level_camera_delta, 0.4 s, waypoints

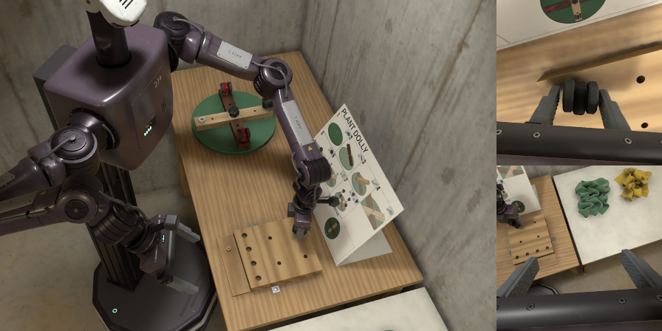R -86 949 484, 65 76 0, 4 -3 -100, 110. L 204 1335 807, 1 100 0, -7 0 -100, 50. Base. Camera 1393, 3 79 62, 100 -3 0

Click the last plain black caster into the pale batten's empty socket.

R500500500 L500500500500500500460 B500500500
